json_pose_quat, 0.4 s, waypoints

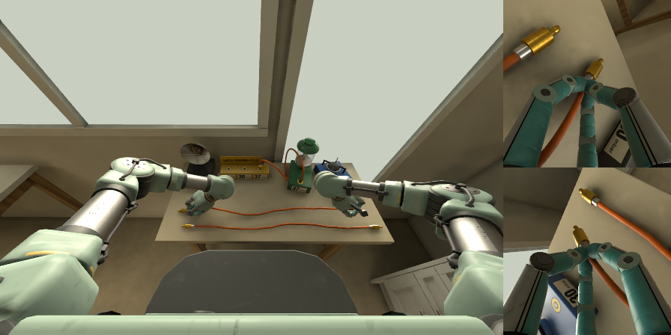R 438 -424 895, -2 -71 -71, 2 71 -71, 1, tips 0 -7 145, 9 3 147, -9 3 147. L 464 268 851, 1 71 -71, 0 71 71, 0, tips 0 3 147, 9 -3 147, -8 -4 147. Base. Head 0 48. Camera 106 -1 1523, 67 0 -75, 0 -100 0
{"right": {"position": [0.438, -0.424, 0.895], "rotation": [0.004, -0.014, -0.924, 0.383], "gripper": 0.001, "thumb": [0.000, -0.007, 0.145], "index": [0.009, 0.003, 0.147], "middle": [-0.009, 0.003, 0.147]}, "left": {"position": [0.464, 0.268, 0.851], "rotation": [0.002, 0.003, 0.924, 0.382], "gripper": 0.000, "thumb": [0.000, 0.003, 0.147], "index": [0.009, -0.003, 0.147], "middle": [-0.008, -0.004, 0.147]}, "base": [0.000, 0.000, 0.000], "head": [0.000, 0.837]}

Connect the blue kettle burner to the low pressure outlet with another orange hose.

{"right": {"position": [0.438, -0.424, 0.896], "gripper": 0.009, "thumb": [0.000, 0.005, 0.138], "index": [-0.013, -0.007, 0.132], "middle": [0.014, -0.008, 0.132]}, "left": {"position": [0.464, 0.268, 0.850], "rotation": [0.002, 0.003, 0.925, 0.381], "gripper": 0.001, "thumb": [0.000, 0.015, 0.146], "index": [0.013, -0.007, 0.145], "middle": [-0.012, -0.007, 0.145]}}
